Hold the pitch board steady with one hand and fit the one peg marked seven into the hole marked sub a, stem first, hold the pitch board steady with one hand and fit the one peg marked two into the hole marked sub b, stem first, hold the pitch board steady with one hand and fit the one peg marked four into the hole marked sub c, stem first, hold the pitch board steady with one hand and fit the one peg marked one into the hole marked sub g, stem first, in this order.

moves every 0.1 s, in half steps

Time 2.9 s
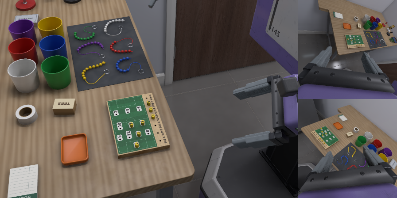C546 R486630471448562442415464538094e557639561 L539630359428564527514474596094e650623311

R500500500500500500460 L500500500500500500460
R491504489501496497460 L487508506499502494460
R478510472500490493460 L465518515498506485460
R460522447500482486460 L434534527498510473462
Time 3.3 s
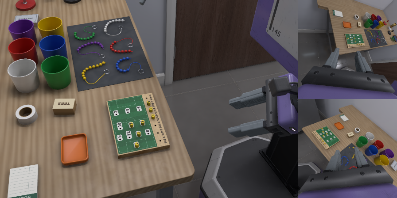C546 R484630469451563440413466535030e556637561 L536631361432567528514474596037e648619311

R445532426500476481460 L407548536495512465500
R442544411501472478485 L392558546493512462500
R445552404499470479500 L387562554491510463500
R453558402500470481500 L387564561492508468500
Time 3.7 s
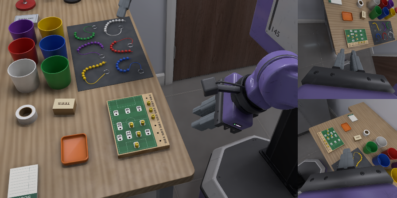C546 R475638454469569434405477520000e543620557 L519641368450581529515475596021e625593313

R461564399498470482500 L391564568492504472500
R470568399497470483500 L394566573491502478500
R480576399495472484500 L397568576489500483500
R489580403493472485500 L400572581488498491500
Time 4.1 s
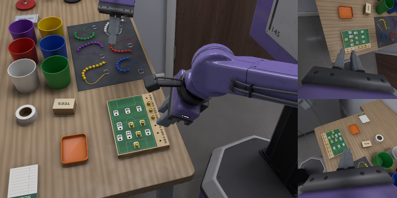C546 R470649438488570430401487504000e529604545 L502652379462589525513479597021e597585324

R496586406493472485500 L405574582486494497500
R503592411492472486500 L413578584485492502500
R509596416492474486500 L419582586484490508500
R515600425490476487500 L431590583481490512500
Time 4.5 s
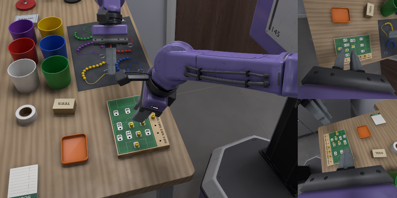C546 R471664424505568427401495489000e518606531 L487665392461591515508487599021e577586339

R516598438488478489500 L443594575480488517500
R515590456489480490500 L460588558481490519500
R513576471490484492500 L476578536484492519500
R509552485 L488554519488494515500
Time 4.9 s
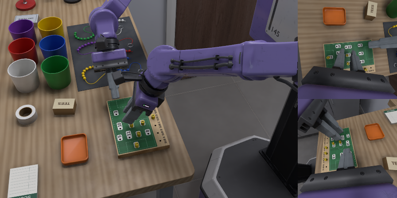C546 R473678417517564425402500478000e511615522 L481679401452588503503498600021e566589354

R506530491496494498500 L495530508
hold
L500504500
hold
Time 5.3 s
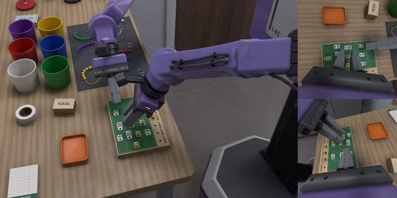C546 R473681416518563424403500476000e510617521 L481681402450587501502500600021e564589357

hold
R500504500
R500522500
R500542500
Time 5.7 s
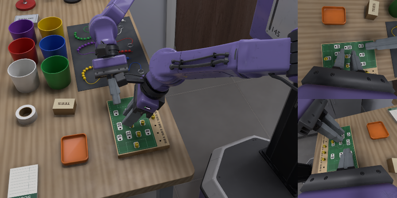C546 R473682416518563424403500476000e510618521 L481681402450587501502500600021e564589358

R500550500
R500544500
R501528502
hold
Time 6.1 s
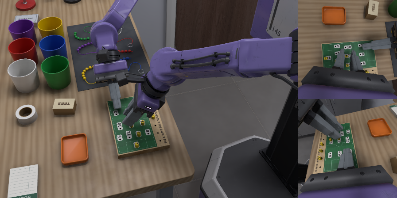C546 R473686416518562423403499476000e510621520 L481681402450586501502500600021e564589357

R501526502
R498526501
hold
hold
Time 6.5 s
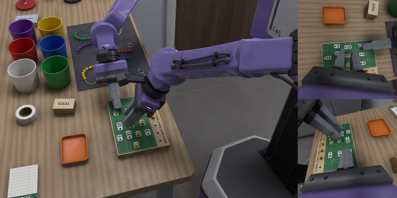C546 R473686416518561423403499477000e510621520 L481681402450586501502500600021e564589358

R501528502 L497512499
L497526499
L497534499
R499526503 L497530499
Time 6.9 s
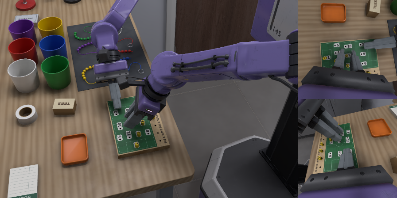C546 R473686416518561423403499477000e510621520 L481685402450586501502500600021e563591358

L496520498
R501524502
hold
L496504500
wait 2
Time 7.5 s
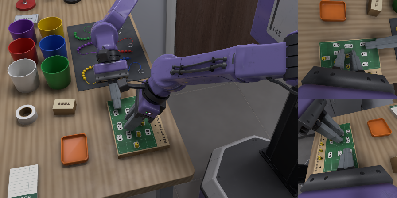C546 R473686416518561423403499477000e510621520 L481686402450586501502500600021e563592358

hold
hold
L494504499
L493506497
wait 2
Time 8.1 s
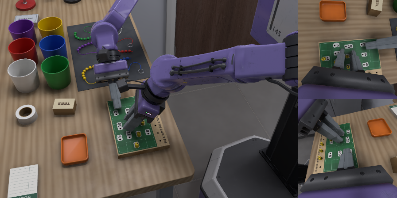C546 R473686416518561423403499477000e510621520 L481687402450586501502500600021e562592358

hold
L496502500502500499497
hold
L496502500500500500497
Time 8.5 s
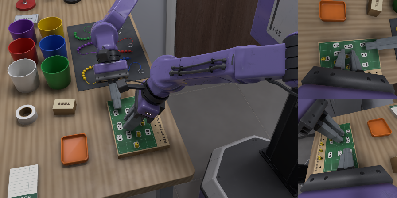C546 R473686416518561423403499477000e510621520 L481686402450587501502500600015e562592358

hold
L497504499500500500497
hold
L496504498500500500497
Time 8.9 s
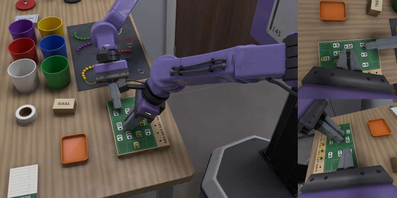C546 R473686416518561423403499477000e510621520 L481687402450586501502500600010e562592358

hold
L494502499499500498497
hold
hold
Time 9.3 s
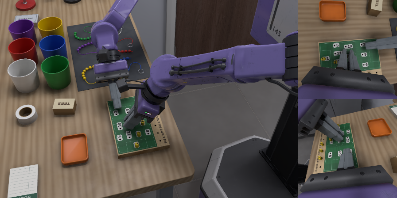C546 R473686416518561423403499477000e510621520 L481686402450587501503500600009e562592358

hold
hold
L496500498500500500495
L494496499
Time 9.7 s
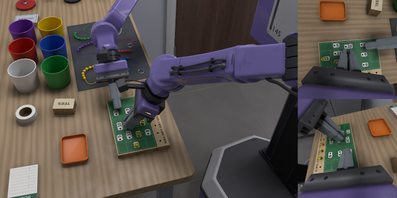C546 R473686416518561423403499477000e510621520 L481686402450587501502500600009e562592358

L494492499
L494490499
L494486499
L496484498e507486500
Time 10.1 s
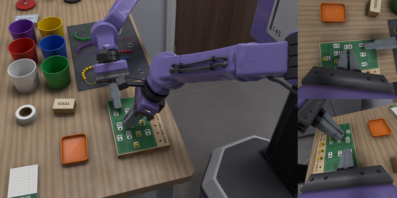C546 R473686416518561423403499477000e510621520 L481684402450587501502500600009e563591358

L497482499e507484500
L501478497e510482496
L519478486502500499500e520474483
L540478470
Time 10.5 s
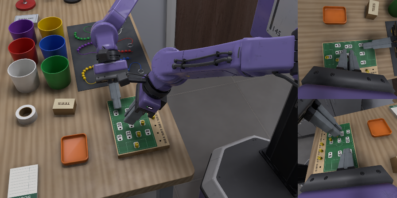C546 R473686416518561423403499477000e510621520 L482680401450586501502500600009e565588357

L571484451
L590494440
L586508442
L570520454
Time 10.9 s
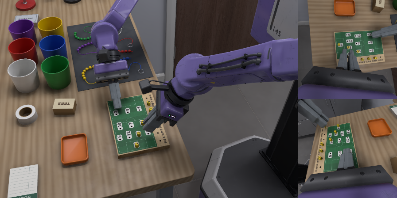C546 R473686416518561423403499477000e510621520 L496679392449586502503500600009e573581349

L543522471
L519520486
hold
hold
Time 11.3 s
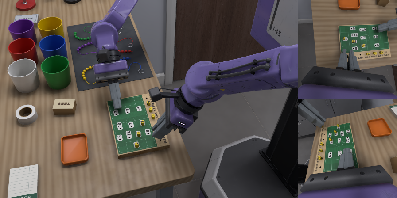C546 R473686416518561423403499477000e510621520 L500681389450586502502500600009e576580346

hold
hold
L496504498498500501500
L496504498500500512500
L496504498500500523500
